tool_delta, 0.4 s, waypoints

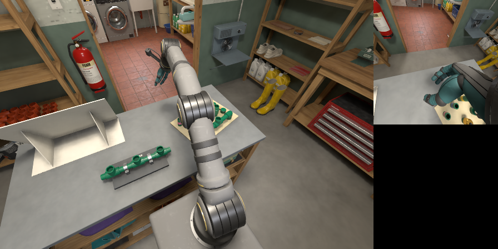R -139 446 657, -51 83 -21, 26 38 89, 36, tips 13 15 104, 20 64 105, 5 64 105. Base. Camera 1511, 0 75 66, 100 0 0

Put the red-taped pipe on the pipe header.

R370617450476468484501t500499500i500500500m500500500 B500500500
